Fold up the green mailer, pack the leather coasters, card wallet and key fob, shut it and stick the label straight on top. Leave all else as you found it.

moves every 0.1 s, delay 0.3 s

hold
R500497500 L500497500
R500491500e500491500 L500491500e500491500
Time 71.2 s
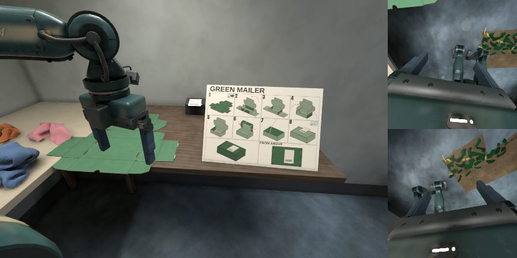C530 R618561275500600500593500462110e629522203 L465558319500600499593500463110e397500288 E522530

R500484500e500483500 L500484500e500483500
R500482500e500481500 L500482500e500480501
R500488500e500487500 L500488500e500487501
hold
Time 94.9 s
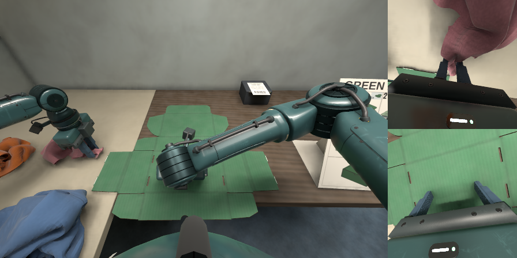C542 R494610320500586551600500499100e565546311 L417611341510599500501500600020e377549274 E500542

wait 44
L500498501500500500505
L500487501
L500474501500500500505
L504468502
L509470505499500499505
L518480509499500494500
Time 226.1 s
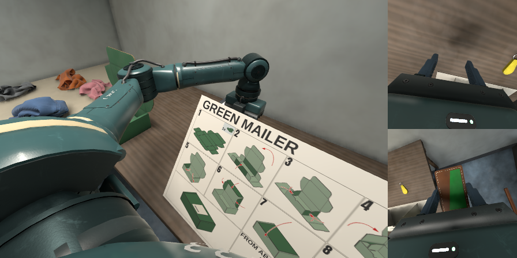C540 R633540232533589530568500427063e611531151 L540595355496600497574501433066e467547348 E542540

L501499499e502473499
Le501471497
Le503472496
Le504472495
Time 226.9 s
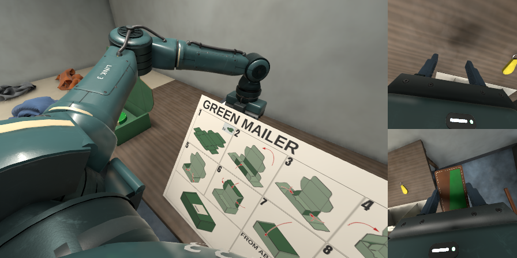C540 R633540232533589531568500427063e611530151 L540595355496600497574501433066e468528347 E542540

Le511474489
Le512475488
L500500499e514476487
Le515477486
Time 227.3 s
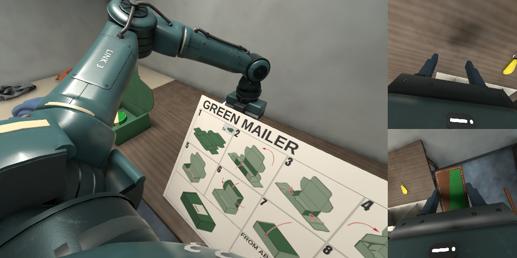C540 R633540232533589531568500427063e610530151 L540595355496600497574501433066e472516344 E542540

hold
hold
L500500500
hold
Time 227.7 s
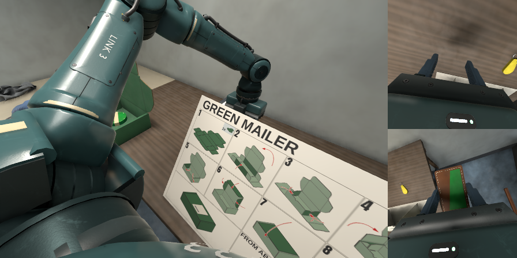C540 R633540232533589531568500427063e610530151 L539595355496600497574501433066e477506338 E542540

hold
L513499488500498499500
L525498476500497499500e514506499
L531498470500496500500e517511501
L531498471500496500500e517514502
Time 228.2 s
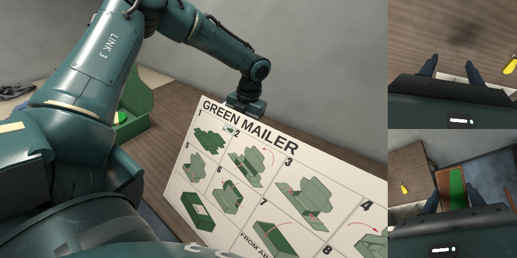C540 R633540232533589531568500427063e610530151 L539595355496600497574501433066e478505337 E542540

L531498471501496499500e519512500
L531498471501496499500e520514499
L531498471500496499500e523513497
L531498470500496499500
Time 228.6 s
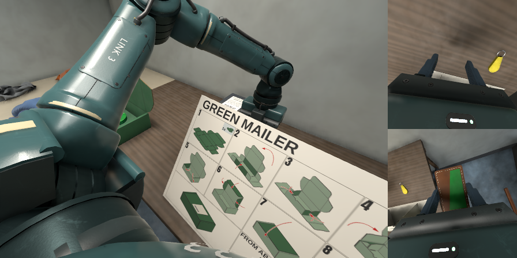C540 R633540232533589530568500427063e610530151 L551594344497600497578500437066e485509337 E542540

L530499469500497499500
L528501468500497500500
L525504467500496500500
L523506465500496499500e525500483
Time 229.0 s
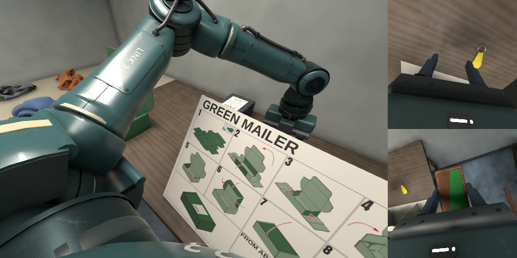C540 R633540232533589530568500427063e610530151 L564593331498600498581500441066e494513335 E542540

L520508463500496499500e524499482
L517508465501496499500
L510506478
L504502492
